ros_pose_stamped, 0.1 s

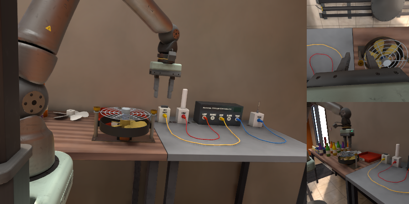R 320 -385 1013, -1 0 -100, -7 100 0, 42. Base. Camera -460 -207 1130, 97 -18 -18, -17 -98 9
pose: {position: {x: 0.3199, y: -0.3852, z: 1.0127}, orientation: {x: 0.033, y: -0.999, z: -0.001, w: 0.003}}
gripper: {position: 0.0421}
base: {forward: 0.0000, left: 0.0000, turn_left: 0.000}

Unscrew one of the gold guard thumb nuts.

pose: {position: {x: 0.3617, y: -0.3794, z: 0.9967}, orientation: {x: -0.179, y: -0.984, z: 0.000, w: 0.001}}
base: {forward: 0.0000, left: 0.0002, turn_left: 0.000}
